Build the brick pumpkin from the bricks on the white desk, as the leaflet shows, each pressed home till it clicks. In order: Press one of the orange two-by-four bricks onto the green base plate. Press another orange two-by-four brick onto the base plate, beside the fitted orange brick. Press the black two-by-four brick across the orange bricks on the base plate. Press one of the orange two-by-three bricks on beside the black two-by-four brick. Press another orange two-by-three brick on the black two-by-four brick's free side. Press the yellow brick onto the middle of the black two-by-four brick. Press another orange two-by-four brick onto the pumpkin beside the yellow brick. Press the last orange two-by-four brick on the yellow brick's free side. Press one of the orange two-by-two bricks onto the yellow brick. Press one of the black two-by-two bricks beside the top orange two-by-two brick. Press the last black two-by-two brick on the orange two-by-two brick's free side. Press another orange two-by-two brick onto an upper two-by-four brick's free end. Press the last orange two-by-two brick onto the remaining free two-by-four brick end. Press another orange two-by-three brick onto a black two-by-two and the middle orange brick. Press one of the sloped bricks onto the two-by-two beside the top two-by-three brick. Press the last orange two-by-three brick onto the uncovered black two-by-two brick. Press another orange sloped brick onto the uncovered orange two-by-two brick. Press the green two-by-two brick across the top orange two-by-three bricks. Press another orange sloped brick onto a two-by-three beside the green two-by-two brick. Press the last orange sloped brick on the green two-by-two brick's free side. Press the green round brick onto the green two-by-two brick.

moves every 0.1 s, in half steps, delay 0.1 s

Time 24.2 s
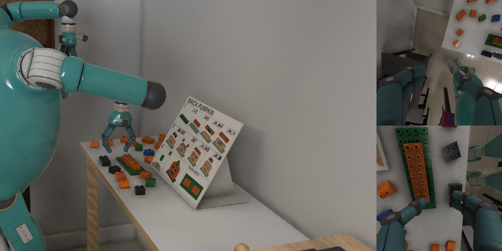C515 R434659727493600497408493461051t500466645i512534646m488534647e471592662 L379593790500600500558500419055t500537646i512464647m488464647e307545807

R450514493503502490500m500501500
R471512496502500495500
R486508497
hold
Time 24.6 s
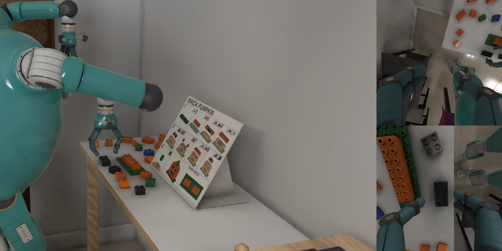C515 R425661726500600500407500462055t500463646i512535646m488536646e469595666 L379593790500600500558500419055t500537646i512464647m488464647e307545807

hold
R500518500t500504500i500496500m500496500
R498534501t500512500i500488500m500488500
R497536499t500512500
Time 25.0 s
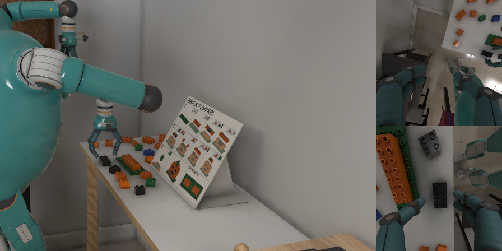C515 R425664726500600500407500463052t500465646i512534646m488534646e469596666 L379593790500600500558500419055t500537646i512464647m488464647e307544807

R499528498t500512500i500488500m500488500
R500518500499500498500t500513500i500488500m500488500
R500506500t500506500i500490500m500489500
Rt500502498i500499499m500499499
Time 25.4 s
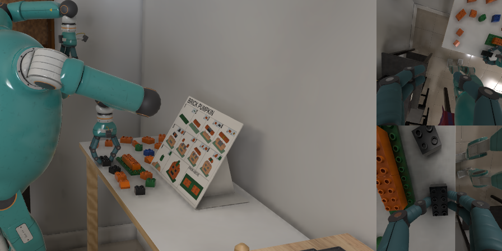C515 R425669726500600500407500462027t500477647i512522647m488522647e467599666 L379593790500600501558500419055t500537646i512464647m488464647e307545807

Rt500506497i500497498m500498498
R502496499t500510496i500495498m500496498
R506486500i500494498m500495498
R523472498t500510497i500493498m500493498
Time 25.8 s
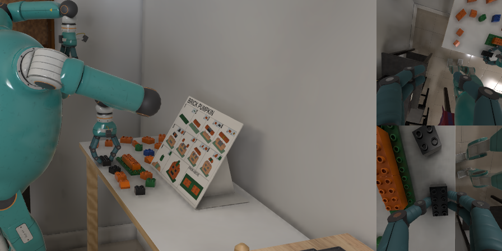C515 R425668726500600500407500462027t500478645i512522647m488523647e467599666 L379593790500600500558500419055t500537646i512464647m488464647e307545807

R540466493500498500500t500509497
R564464488
R580466486500496500500
R582476486500496500500
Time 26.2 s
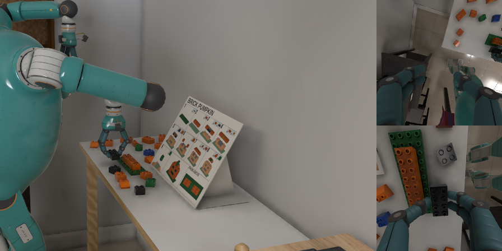C515 R436661724501600500408500461027t500478645i512522647m488523646e471593661 L379593790500600500558500419055t500537646i512464647m488464647e307545807

R572488487498496501500
R552496491
R532500494500498500500
R514504497
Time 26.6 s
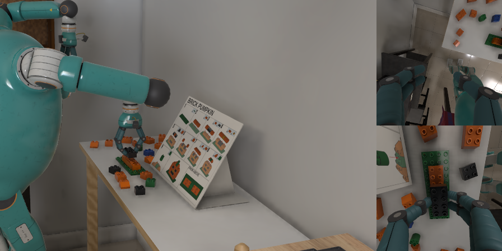C515 R449658722500600499409500459027t500478645i512522647m488523646e475588653 L379593790500600500558500419055t500537646i512464647m488464647e307545807

hold
hold
hold
R498506501498502501500t500504499i500496499m500497499
R498514501498504501500t500499500i500499500m500499500
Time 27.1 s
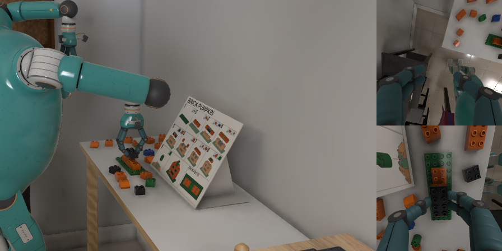C515 R450659721500600499409500459027t500478645i512522647m488523646e475588652 L379593790500600500558500419055t500537646i512464647m488464647e307545807

R498514501498504501500t500501500i500499500m500499500
R498510501t500501500i500499500m500499500
R500508500m500499500
R500508500i500499500
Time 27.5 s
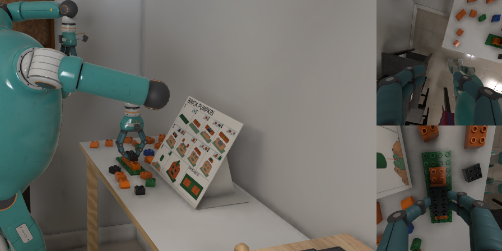C515 R450661721500600498408499461029t500476646i512523647m488523647e475590653 L379593790500600500558500419055t500537646i512464647m488464647e307545807

hold
Rt500502499
R500502500t500503499
Ri500499499
Rt500499499i500503499m500503499
R500500500t500498499
R500494500501500502500t500498499i500504499m500504499
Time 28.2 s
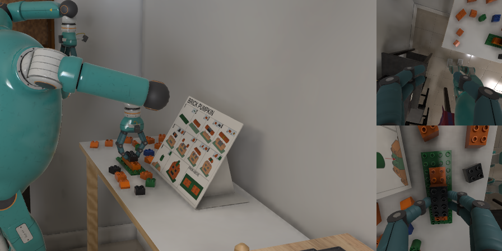C515 R450662722500600498408499461030t500477645i512523647m488524647e474590653 L379593790500600500558500419055t500537646i512464647m488464647e307545807

R500474500501498504500t500498500i500502500m500501500
R501460502501496504500t500498501
R501470502m500499501
hold
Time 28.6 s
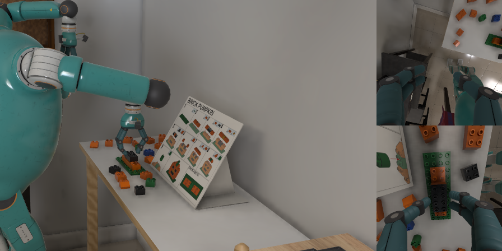C515 R450657722498600499409497459035t500474645i512527646m488526646e475588653 L379593790500600500558500419055t500537646i512464647m488464647e307545807

Ri500499500
hold
Rt500504500i500497500m500496500
R500502500t500505500i500490500m500495500
Rt500505500i500494500m500495500
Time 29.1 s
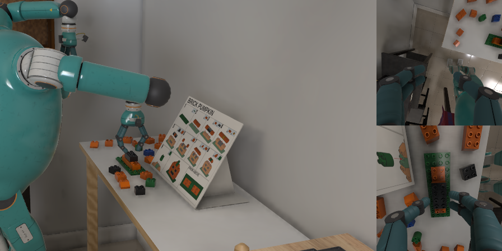C515 R450656722497600499409497459034t500474645i512526646m488525647e475587653 L379593790500600500558500419055t500537646i512464647m488464647e307545807

R500504500t500505500i500496500m500495500
R500506500t500502500m500498500
R500514500t500507498i500494499m500494499
R500520500t500502500i500497500m500497500
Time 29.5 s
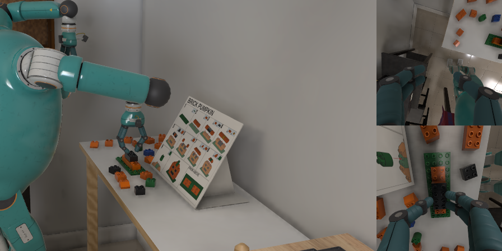C515 R450657722497600499409497459022t500480645i512520646m488519647e475588653 L379593790500600500558500419055t500537646i512464647m488464647e307545807

R500526500t500506498i500496499m500495498
R502530499499500503500t500503499i500498499m500497499
R504530500491500516500t500503499m500496499
R506524500487500528500t500502500
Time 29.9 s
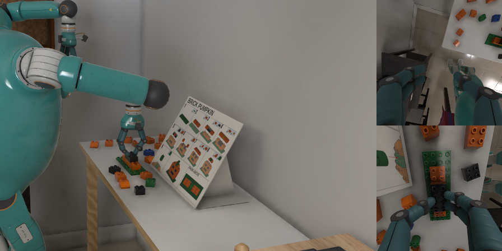C515 R450660722497600499409496459015t500485644i512517645m488517645e475590653 L379593790500600501558500419055t500537646i512464647m488464647e307544807

R502524499490500523500t500502500i500496499m500495499
Rt500502501i500494499m500493498
Rt500502501i500492498
Rm500491497
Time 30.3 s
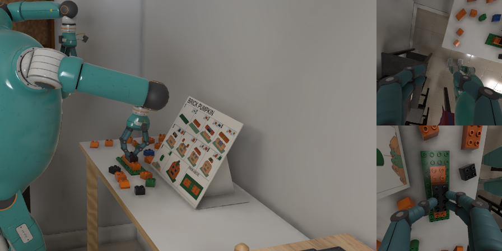C515 R451660722484598493410482460015t500488641i512520646m488520647e474591654 L379594790500600500558500419055t500537646i512464647m488464647e307545807

R494520496t500503501
R494510496t500496503i500497499m500497499
R494498496t500484504i500508500m500508500
R494488496t500477503i500516500m500516500
